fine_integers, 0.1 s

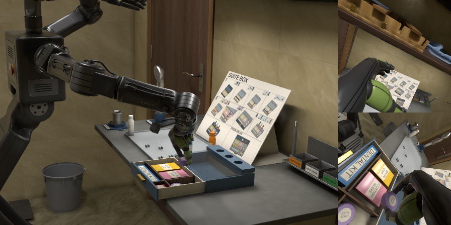R 344 -609 89, 31 -3 -95, 5 100 -2, 23, tips 15 20 124, 15 72 125, 7 45 62, -10 42 56, -22 42 51. L 369 -123 549, 29 -87 -39, -95 -31 -2, 96, tips 15 12 123, 21 -106 124, 4 -106 125, -13 -107 122, -28 -104 102. Camera -328 -1829 598, 44 86 -25, 89 -45 2
34375,-60918,8879,675,28239,-346,2292,1525,2031,12401,1489,7161,12516,666,4484,6223,-1002,4207,5619,-2194,4219,5085,36911,-12297,54937,17673,-13066,11892,9600,1502,1195,12309,2112,-10563,12425,399,-10616,12531,-1257,-10692,12153,-2815,-10436,10223

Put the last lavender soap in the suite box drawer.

33930,-65066,8301,733,28301,-606,761,1599,3191,12201,1689,6151,12341,666,4487,6215,-1049,4155,5685,-2160,4221,5070,36938,-12303,54930,17659,-13064,11905,9600,1500,1195,12310,2112,-10563,12425,399,-10616,12531,-1258,-10692,12153,-2816,-10435,10223
